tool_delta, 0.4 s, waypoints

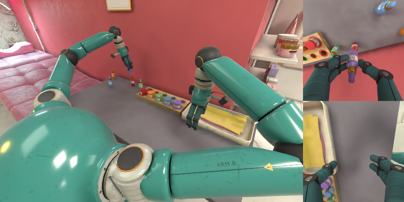R 174 360 417, 6 100 7, -61 9 -78, 79, tips 0 -49 146, 12 47 146, -12 47 147. L -170 343 955, 22 97 15, -54 -1 84, 19, tips 0 18 145, 12 -18 146, -12 -19 147. Base. Camera 503, -1 55 83, 100 2 0

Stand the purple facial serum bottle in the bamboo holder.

R500500500t500500500i500500500m500500500 L450346520500500500485t500493498i500506498m500507498 B500500500
